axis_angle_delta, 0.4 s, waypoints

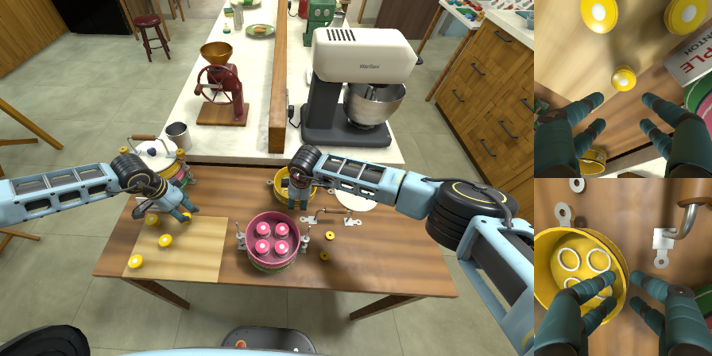R 528 -63 51, 17 0 -99, -99 0 -17, 15, tips 19 -16 131, 19 16 131, -19 16 131, -19 -16 131. L 456 270 86, 20 -19 -96, 70 71 0, 44, tips 19 30 131, 19 -30 131, -19 -30 131, -19 30 131. Base. Head 4 53. Camera 129 6 682, 60 4 -80, 6 -100 0

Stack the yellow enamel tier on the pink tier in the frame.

right position: -0.1 0.0 -1.6; rotation: 0.38 -0.90 0.23 0.2; thumb: 0.0 0.0 0.0; index: 0.0 0.1 0.0; middle: 0.0 0.0 0.0; ring: 0.0 -0.1 0.0
left position: 0.0 0.0 0.0; rotation: -0.65 -0.55 0.52 0.3; thumb: 0.0 0.1 0.0; index: 0.0 0.0 0.0; middle: 0.0 0.1 0.0; ring: 0.0 0.0 0.0
base: 0.0 0.1 0.1
head: -0.1 -0.1
